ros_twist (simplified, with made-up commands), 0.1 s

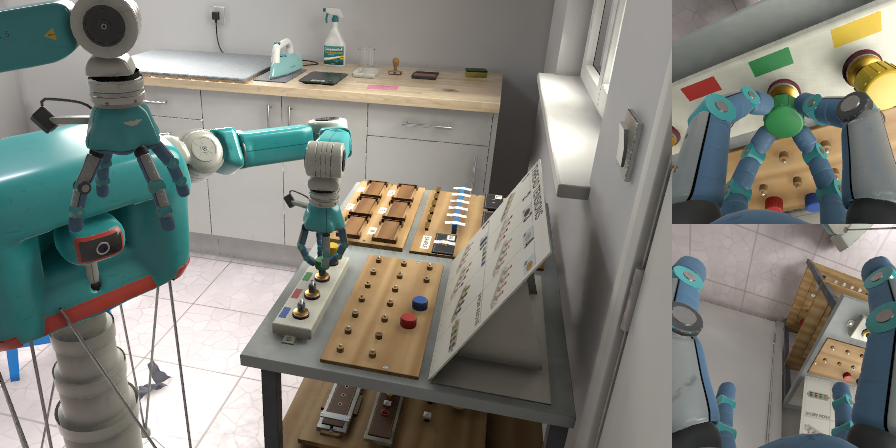R 438 -88 1156, 0 0 -100, 0 100 0, 126, tips 0 -73 123, 72 0 123, 0 72 123, -72 0 123. L 342 360 869, -1 -1 -100, -78 63 0, 25, tips 0 20 122, 19 0 123, 0 -19 123, -19 0 123. Base. Camera 1072 -431 1450, -60 68 -42, 75 67 2

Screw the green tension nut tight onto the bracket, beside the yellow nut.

right_twist: {linear: {x: 0.000, y: 0.000, z: 0.000}, angular: {x: 0.00, y: 0.00, z: 0.00}}
right_gripper: {position: 0.126}
right_thumb: {thumb_x: 0.000, thumb_y: 0.000, thumb_z: 0.000}
right_index: {index_x: 0.000, index_y: 0.000, index_z: 0.000}
right_middle: {middle_x: 0.000, middle_y: 0.000, middle_z: 0.000}
right_ring: {ring_x: 0.000, ring_y: 0.000, ring_z: 0.000}
left_twist: {linear: {x: 0.000, y: 0.000, z: 0.000}, angular: {x: 0.00, y: 0.00, z: 0.95}}
left_gripper: {position: 0.011}
left_thumb: {thumb_x: 0.000, thumb_y: 0.025, thumb_z: 0.010}
left_index: {index_x: 0.040, index_y: 0.000, index_z: 0.015}
left_middle: {middle_x: 0.000, middle_y: -0.036, middle_z: 0.015}
left_ring: {ring_x: -0.040, ring_y: 0.000, ring_z: 0.015}
cmd_vel: {linear: {x: 0.000, y: 0.000}, angular: {z: 0.00}}
